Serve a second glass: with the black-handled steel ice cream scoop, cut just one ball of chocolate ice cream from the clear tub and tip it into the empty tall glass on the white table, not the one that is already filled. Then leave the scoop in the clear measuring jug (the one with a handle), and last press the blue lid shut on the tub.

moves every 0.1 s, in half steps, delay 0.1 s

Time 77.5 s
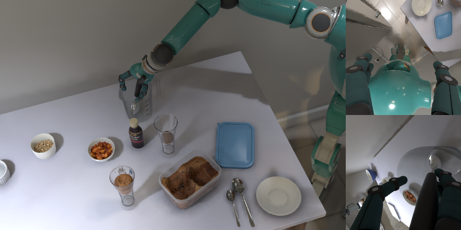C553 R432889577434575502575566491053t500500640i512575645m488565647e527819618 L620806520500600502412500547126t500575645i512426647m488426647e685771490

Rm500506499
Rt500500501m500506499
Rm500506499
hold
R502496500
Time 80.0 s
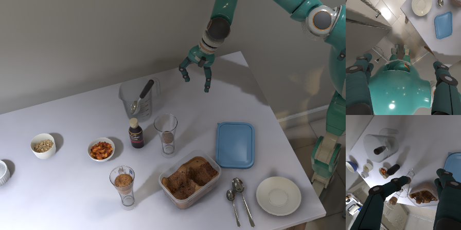C553 R492864561457589489590542488058t500501640i512577645m488577646e543800637 L620806520500600502412500547126t500575645i512426647m488426647e685771490

R577552450489496474500
R577558450489494474500
R573562452489496476500
R571564454489496476500
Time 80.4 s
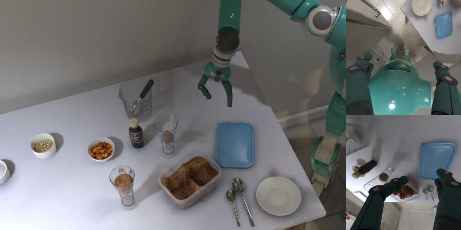C553 R510876550475595481597523489059t500501640i512577645m488577646e540803634 L620806520500600502412500547126t500575645i512426647m488426647e685771490

R567566456490496478500
R561568461492496480500
R551572467494496484500
R539576473494498486500
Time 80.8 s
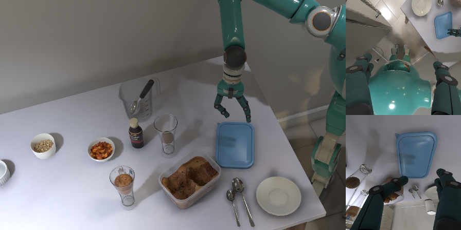C553 R524891541491596474599507490059t500501640i512577645m488577646e534807628 L620806520500600502412500547126t500575645i512426647m488426647e685771490

R528568481496498490500
R518554488496498494500
R510530494
R504510498
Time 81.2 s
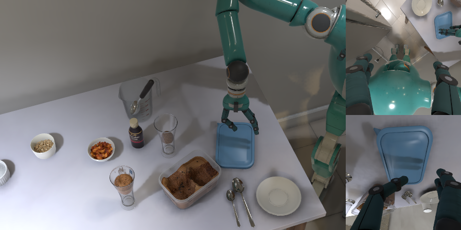C553 R530904538497596471600500491059t500501640i512577645m488577646e530814622 L620806520500600502412500547126t500575645i512426647m488426647e685771490

hold
hold
Rt500499500m500501500
Rt500485506i500504498m500504497
Rt500452511i500513493m500513493
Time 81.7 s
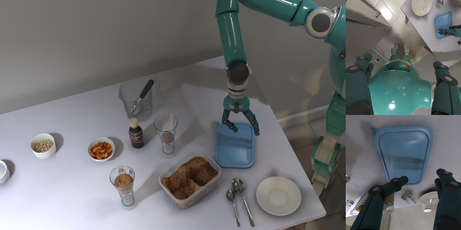C553 R531905538497596471600500491060t500501640i512577645m488578645e530814622 L620806520500600502412500547126t500575645i512426647m488426647e685771490

Rt500419498i500520487m500520487
Rt500417482i500521486m500521486
R500500498i500514489m500514489
Rt500471482
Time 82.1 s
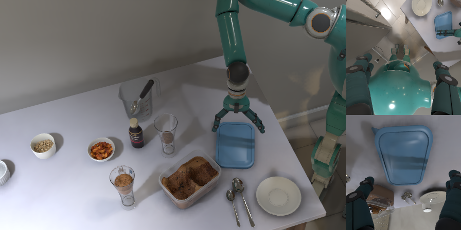C553 R531905538497596471600500491126t500427644i512595634m488595635e530814622 L620806520500600502412500547126t500575645i512426647m488426647e685771490

hold
Rt500494495
Rt500498498
R500502500t500504503i500495503m500495503
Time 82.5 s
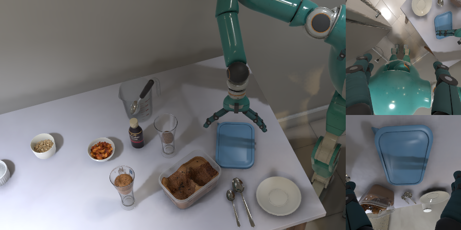C553 R530905537497596471600500491126t500398626i512601630m488602629e530814621 L620806520500600502412500547126t500575645i512426647m488426647e685771490

R502518500t500512510i500487509m500487509
R502536502t500512509i500487508m500487508
R502550502t500504503i500499501m500499501
R502552502t500513507i500492504m500491504
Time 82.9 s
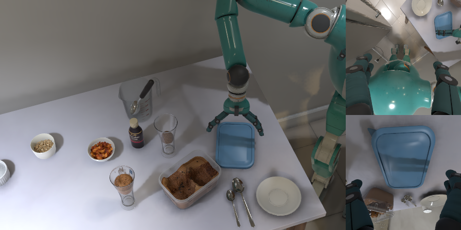C553 R531910538497596471600500491126t500408635i512589637m488591636e529816620 L620806520500600502412500547126t500575645i512426647m488426647e685771490

R502546502t500503502i500496502m500495502
R500536502t500512506i500487506m500487506
R500528500t500519508i500482508m500482508
R500522500t500524509i500479508m500480508e496506488
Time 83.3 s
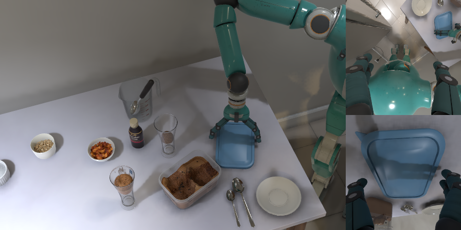C553 R531919538497596471600500491126t500417640i512582641m488582640e527821618 L620806520500600502412500547126t500575645i512426647m488426647e685771490

R500512498t500492497i500508497m500507498
Rt500488495
R500506500t500486493i500512494m500513494
Rt500494497i500506497m500505498
